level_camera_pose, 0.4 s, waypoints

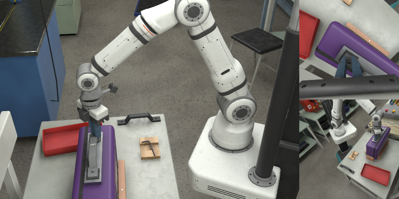R -197 817 942, 0 100 0, 70 0 -71, 13. Base. Camera 1793, -1 59 81, 100 2 0
R451704485500600500570500429013 B500500500

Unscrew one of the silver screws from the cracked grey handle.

R451704485501600500516500401000
